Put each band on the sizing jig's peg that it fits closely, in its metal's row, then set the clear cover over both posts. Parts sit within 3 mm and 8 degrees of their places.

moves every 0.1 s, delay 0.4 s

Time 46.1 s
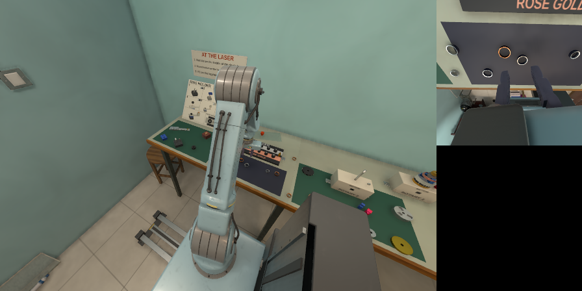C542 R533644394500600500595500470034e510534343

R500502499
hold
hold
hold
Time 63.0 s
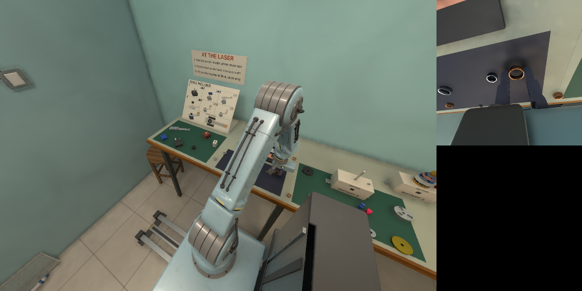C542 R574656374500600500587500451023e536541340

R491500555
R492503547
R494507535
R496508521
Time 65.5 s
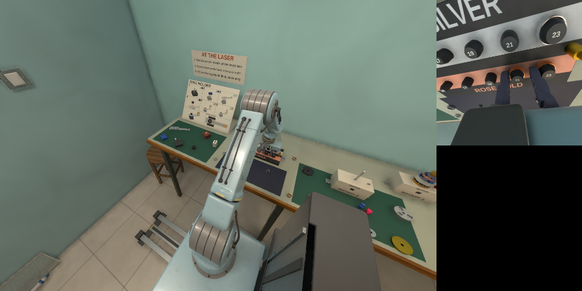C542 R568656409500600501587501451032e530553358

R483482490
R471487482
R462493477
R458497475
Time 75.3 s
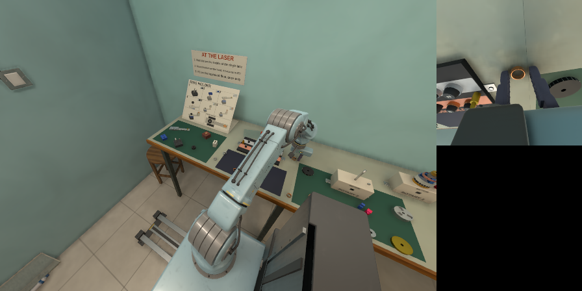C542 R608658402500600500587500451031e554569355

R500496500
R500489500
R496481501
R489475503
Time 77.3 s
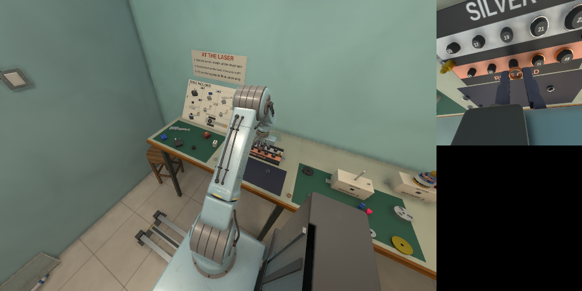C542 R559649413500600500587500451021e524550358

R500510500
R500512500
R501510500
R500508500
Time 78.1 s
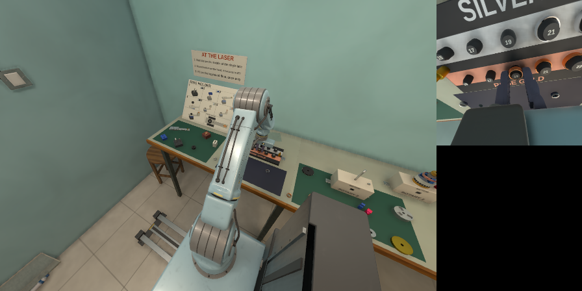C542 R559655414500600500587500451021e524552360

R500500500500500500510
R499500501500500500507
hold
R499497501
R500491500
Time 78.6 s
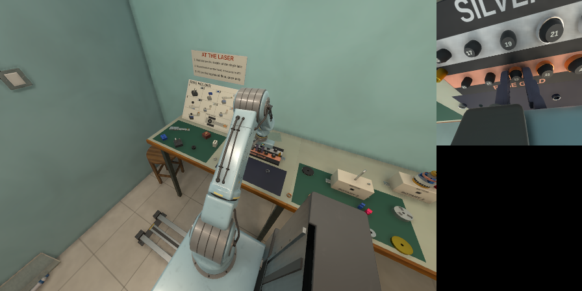C542 R559656414500600500587500451021e525553360

R498485500
R488483500
R475483500
R461488499
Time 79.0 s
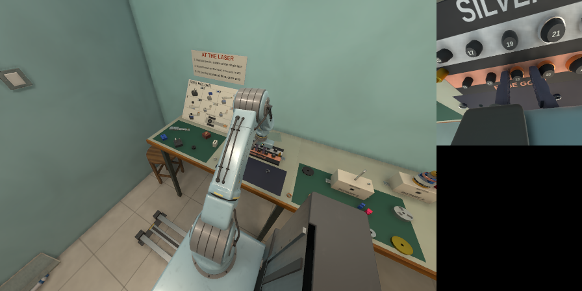C542 R558655414500600500587500451031e524553360

R452494499
R448498499
R448499499
R448500499
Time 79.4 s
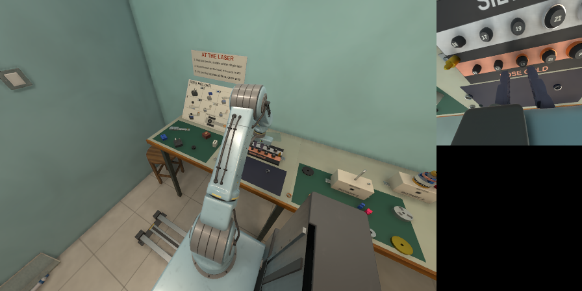C542 R553648414500600500587500451028e520548358

R448501499
R449503499
R455506499500500499500
R467511499
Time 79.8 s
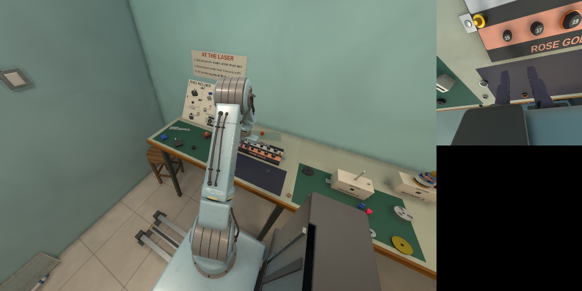C542 R532647413500600500587500451028e508543356

R482514500
R494511500
R498506500e505503503
Re505501501
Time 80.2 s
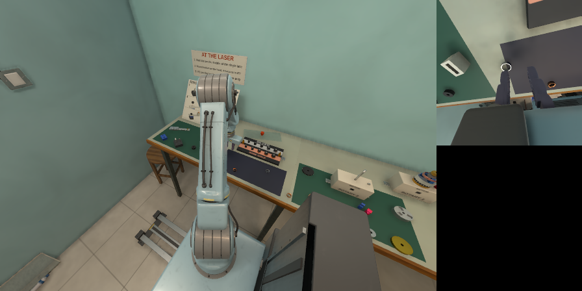C542 R510648413500600500587500451028e495541355

R501501500
hold
hold
hold
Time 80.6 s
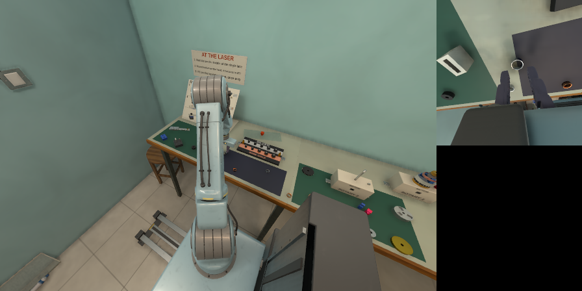C542 R505653413501600500587500451028e494543357

hold
R500506500500500500503
R500511500
R500512500
R500510500
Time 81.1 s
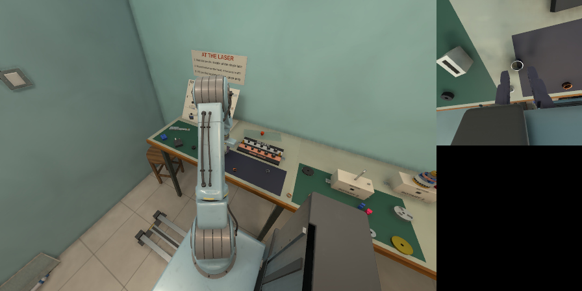C542 R505653413501600500587500451028e494543357

R500508500
R500505500
hold
R500500500
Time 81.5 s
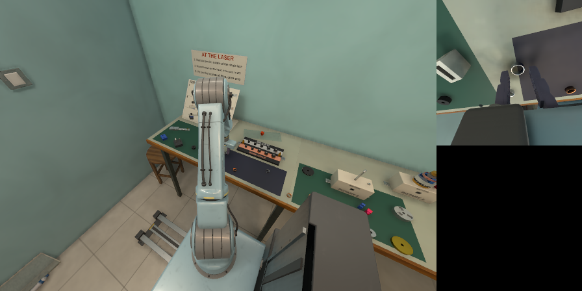C542 R505656413500600500587500451031e494545359

hold
hold
R500500500500500500469
hold
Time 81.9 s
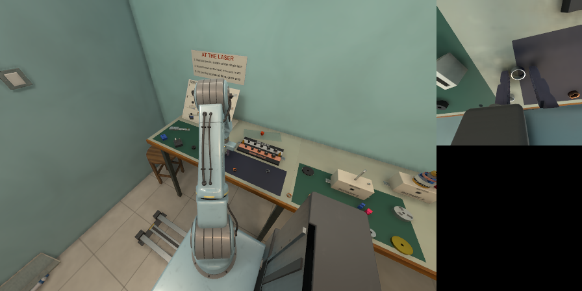C542 R505659413501600500587500451031e494546360

hold
hold
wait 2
R500495500
R500487500
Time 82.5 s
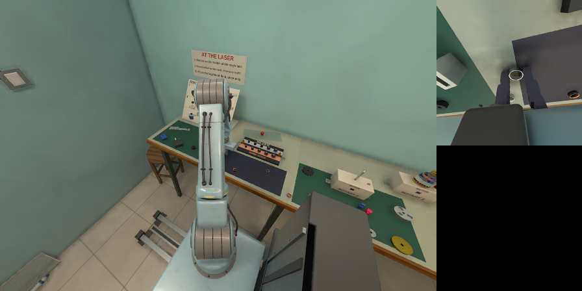C542 R505659413501600500587500451022e494546360

R506478502
R518473504
R533476507
R545487509
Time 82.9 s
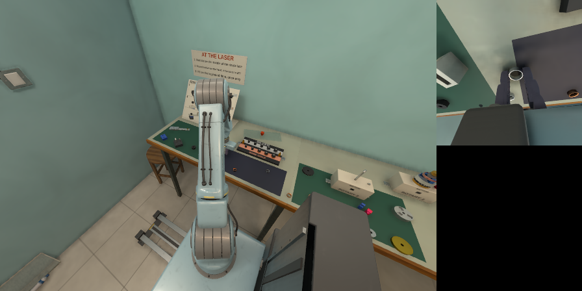C542 R505657412500600500587500451021e494546360

R552495511
R555499511500500501500
R557500511
R555501511
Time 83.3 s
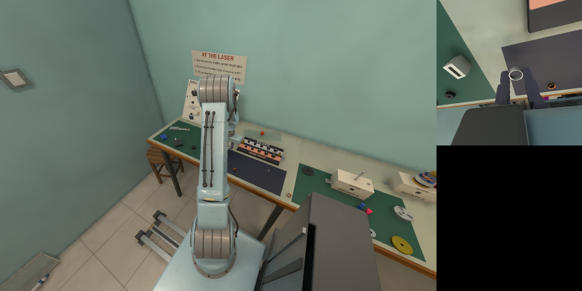C542 R515647415501600500587500451021e498542356

R555500511
R555501511
R549504510
R536508508
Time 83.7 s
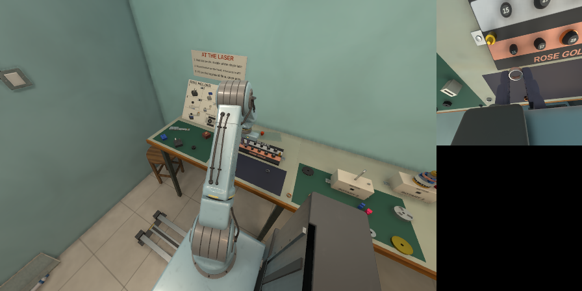C542 R539647420500600500587500451021e511547359

R523508505
R509506502
R502503500
hold
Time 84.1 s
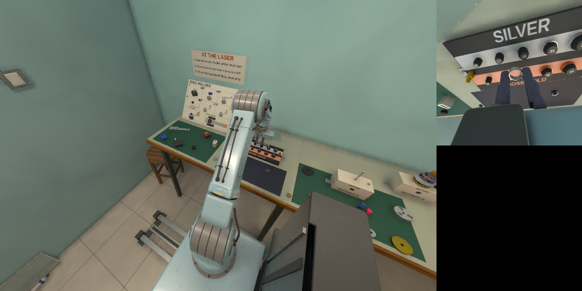C542 R561648424500600500587500451021e524555363

R499501500
hold
hold
R500504500
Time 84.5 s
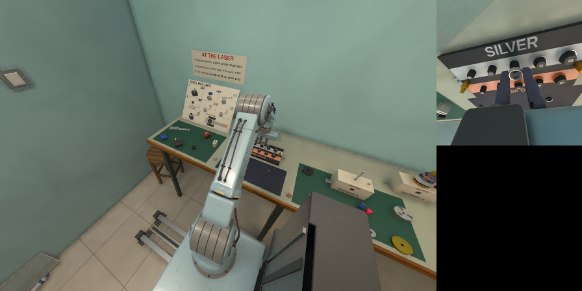C542 R565650425500600500587500451021e528559364

R500508500
R500511500
R500511500
R500508500
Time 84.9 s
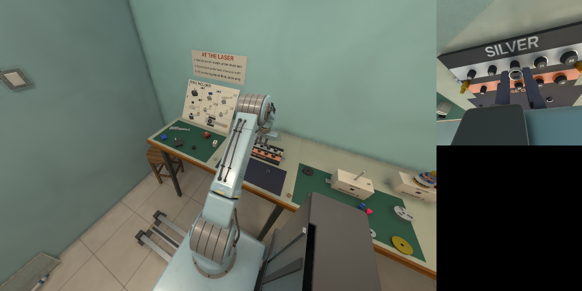C542 R565650425500600500587500451021e528559365

R500505500
R500503500
hold
hold
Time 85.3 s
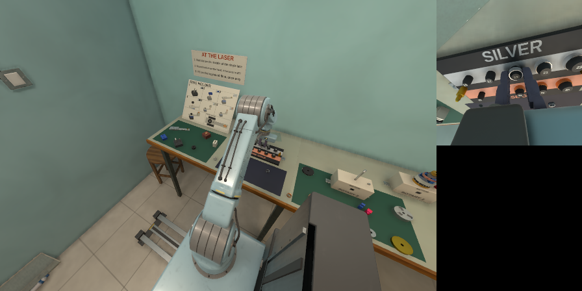C542 R565655425500600500587500451021e528561366

R499500500500500500510
R499500500500500500507
R499499501
R499497501
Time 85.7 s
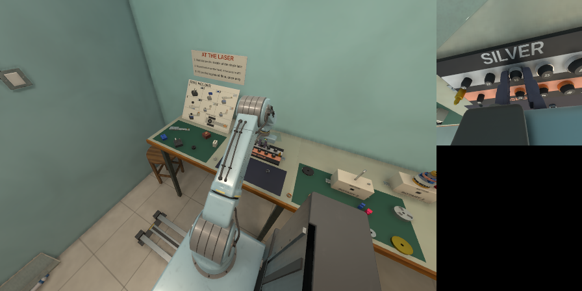C542 R565656425500600500587500451021e528562366

R500491501
R498485499
R488482496
R475483492
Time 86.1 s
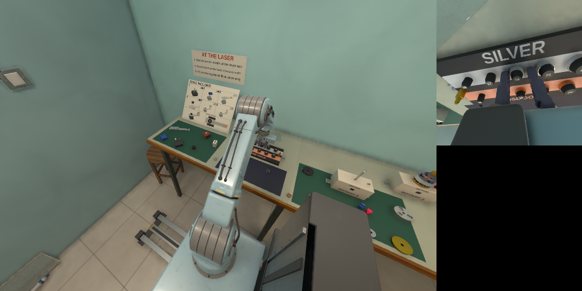C542 R565655425500600500587500451028e528562366

R462487488
R454494485
R449498484
R449499483
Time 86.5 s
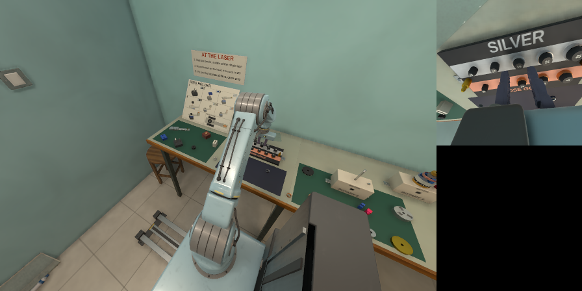C542 R561649424500600500587500451028e526558364

R449500483
R450500483
R450500484
R449500484
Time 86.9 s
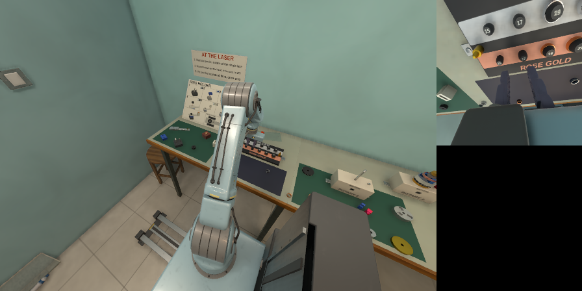C542 R541647418500600500587500451028e515548359

R451500484
R450500483e476490488
R450502483e477492490
R454506486e478496493
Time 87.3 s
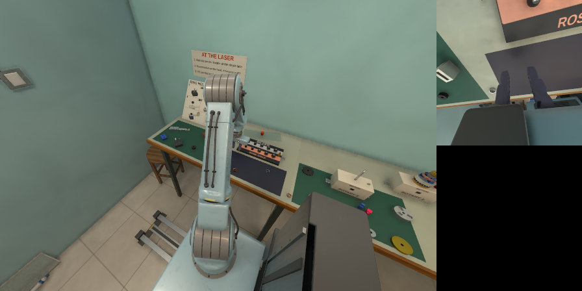C542 R520647410500600501587500451028e503541354

R467511490e483501500
R482514494e490505505
R494511497e497505506
R498506499e500503504
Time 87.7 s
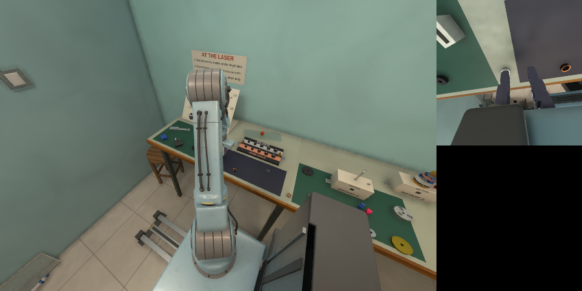C542 R498648403500600501587500451028e492537349

R500502500e501501502
Re500501501
hold
hold
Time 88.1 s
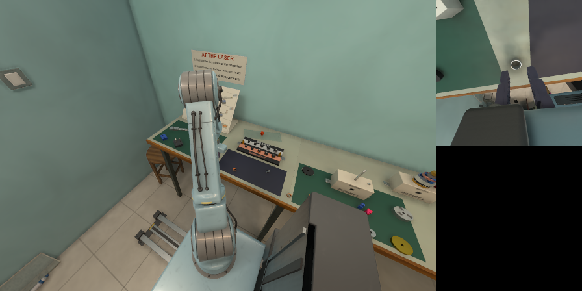C542 R491652401500600500587500451028e487538350

R500505501
R500511501
R500513500
R500511499
R500507500500500499500
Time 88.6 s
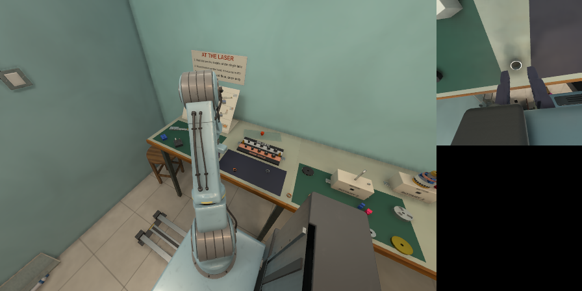C542 R491653401500600500587501451028e487538350

R500505500
hold
hold
hold
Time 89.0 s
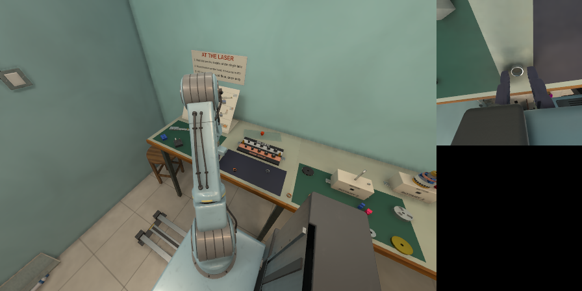C542 R491658401500600500587501451028e487541353

R500500500500500500472
hold
hold
hold
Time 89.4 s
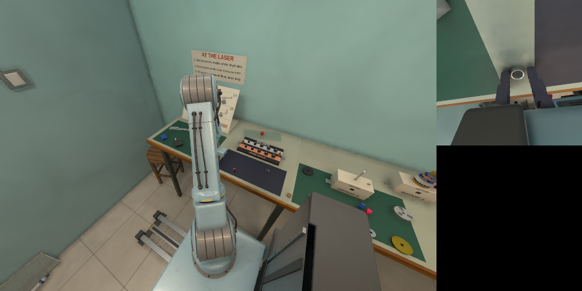C542 R491659401500600500587500451028e486541354

hold
hold
R500498500
R500491500
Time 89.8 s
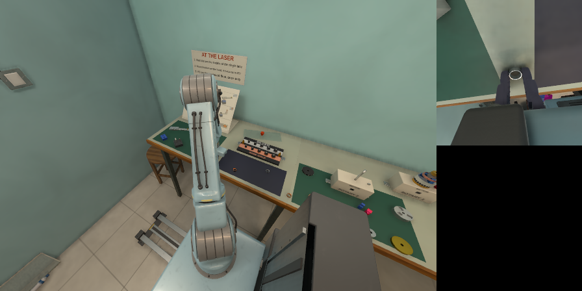C542 R491659401500600500587500451020e486541354

R502483501
R509476504
R520474509
R534480516
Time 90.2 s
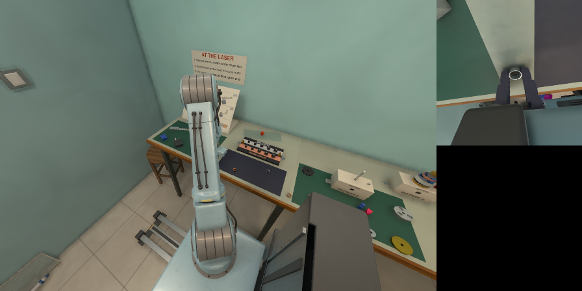C542 R491658401500600500587500451019e486541354

R545490521
R550497522
R551499523
R552501523
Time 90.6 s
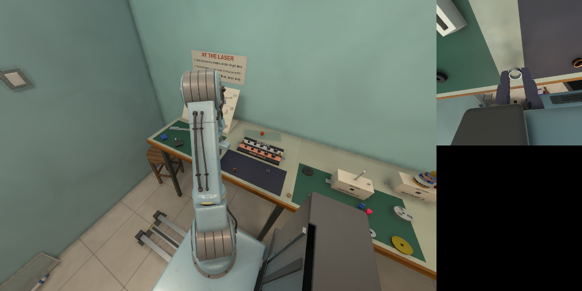C542 R497648404500600500587500451019e488537350

R551501523500500500500
R552500523
R552500523
R551501523
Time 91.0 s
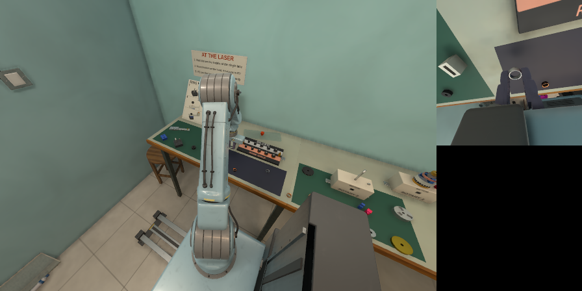C542 R518646414500600500587500451019e499541354

R549502522
R539506517
R526509511
R512507506
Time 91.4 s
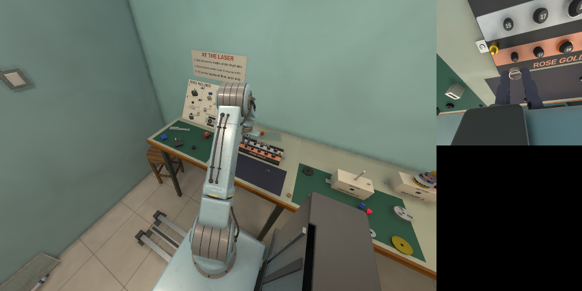C542 R541646423500600500587499451019e511549361

R503504502
R499502500
hold
hold
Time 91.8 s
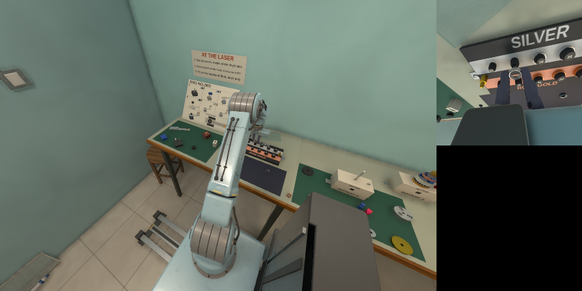C542 R556649430500600500587499451019e521559367

R500500500
R500501500
R500505500
R500509500
R500511500e506504501
R500510500e506504501
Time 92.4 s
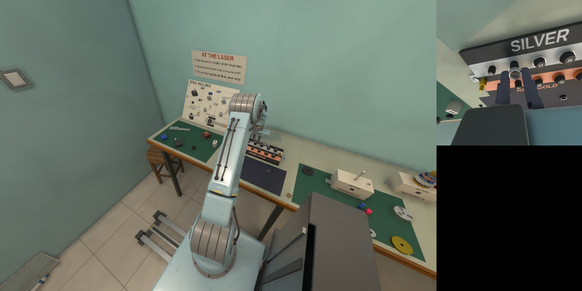C542 R556650430501600500587499451019e522560367

R500508500e503504502
R500506500e501503502
R500503500e500502501
Re500501501
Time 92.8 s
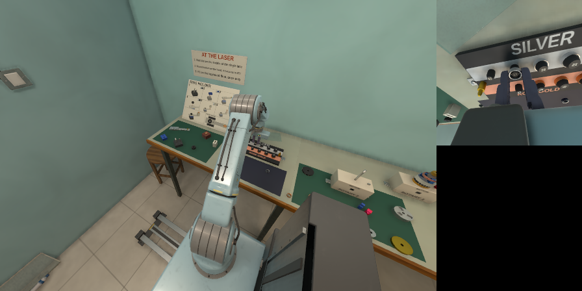C542 R556653430501600500587499451019e523561368

hold
hold
R499501500500500501510
R499501501500500501509
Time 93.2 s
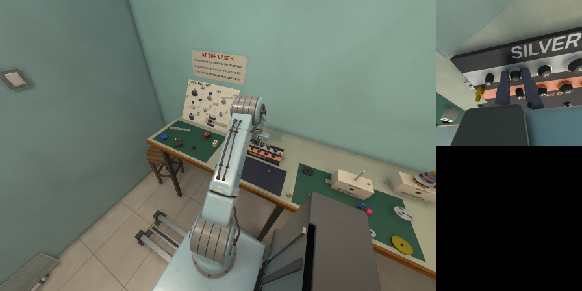C542 R556655430501600500587499451019e523562368

R499500501
R499497501
R499490500
R501484498
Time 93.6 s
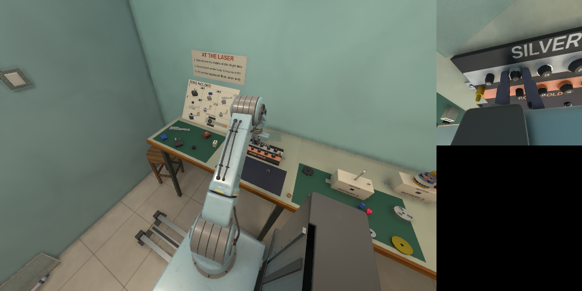C542 R556656430500600500587500451023e523562368

R504482487
R507483474
R511487460
R513494452
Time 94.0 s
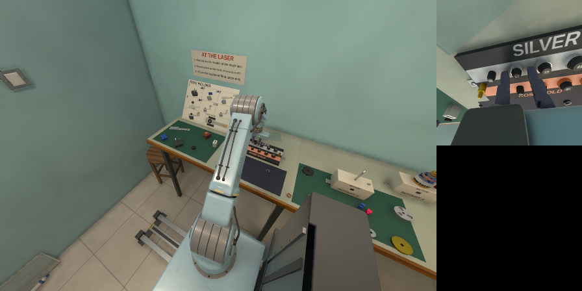C542 R555653430500600500587500451028e523562368

R514499449
R514499449
R515499448
R515499447
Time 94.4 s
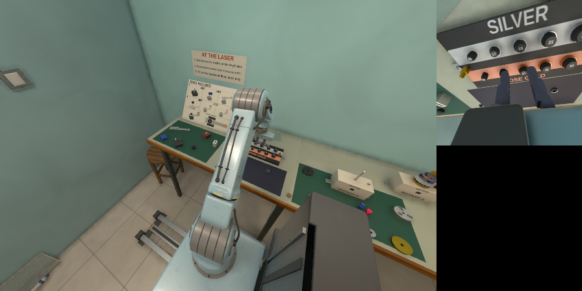C542 R559647417500600500587500451028e524553361

R514500448
R514500447
R514500448
R514500450
